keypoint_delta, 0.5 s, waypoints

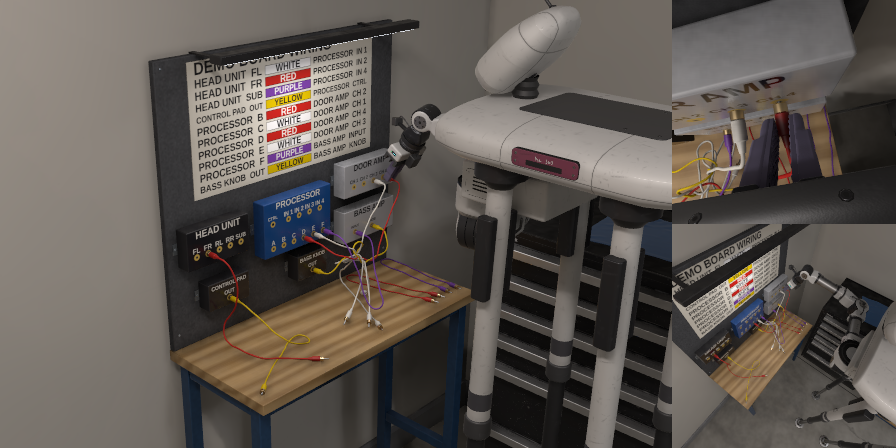R 156 816 2380, -39 85 37, 70 1 71, 11. Camera 1117, 0 38 93, 100 0 0

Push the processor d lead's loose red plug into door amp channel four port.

R490502508506498511491498495
